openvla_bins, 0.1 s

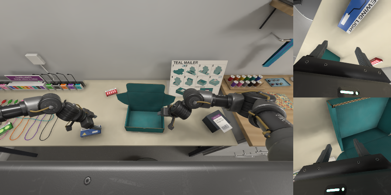R 119 111 735, -24 24 94, -97 -11 -22, 70. L -321 161 714, 29 44 85, -52 -67 53, 87. Base. Head 0 55. Camera 784, 0 -57 -82

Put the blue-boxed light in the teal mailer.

128 128 128 128 128 128 162 116 133 126 129 136 144 203 128 128 128 128 128
